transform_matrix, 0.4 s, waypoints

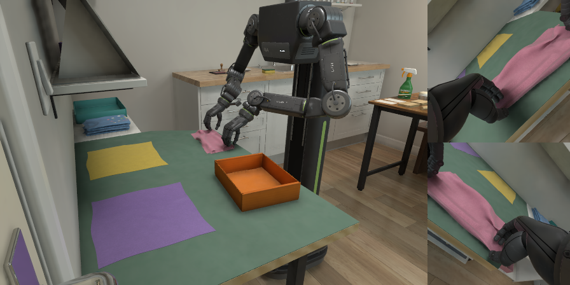R 373 -106 23, 7 0 -100, 100 0 7, 20, tips 12 24 104, 18 56 105, 4 56 105, -11 57 102, -23 58 92. L 386 94 22, 7 0 -100, -100 7 -7, 20, tips 12 -24 104, 17 -56 105, 4 -56 106, -11 -57 102, -23 -58 91. Base. Camera 876 1014 435, -38 -85 -37, -91 41 -1
right matrix: -0.003 0.998 0.068 0.373 1.000 0.003 0.005 -0.106 0.005 0.068 -0.998 0.023; gripper: 0.020; thumb: 0.012 0.024 0.104; index: 0.018 0.056 0.105; middle: 0.004 0.056 0.105; ring: -0.011 0.057 0.102; little: -0.023 0.058 0.092
left matrix: -0.066 -0.995 0.070 0.386 -0.998 0.066 -0.001 0.094 -0.004 -0.070 -0.998 0.022; gripper: 0.020; thumb: 0.012 -0.024 0.104; index: 0.017 -0.056 0.105; middle: 0.004 -0.056 0.106; ring: -0.011 -0.057 0.102; little: -0.023 -0.058 0.091
base: 0.000 0.000 0.000

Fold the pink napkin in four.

right matrix: -0.003 0.998 0.068 0.372 1.000 0.003 0.004 -0.106 0.004 0.068 -0.998 0.019; thumb: 0.012 0.023 0.104; middle: 0.004 0.055 0.105
left matrix: -0.066 -0.995 0.070 0.385 -0.998 0.066 -0.001 0.094 -0.003 -0.070 -0.998 0.010; thumb: 0.012 -0.023 0.105
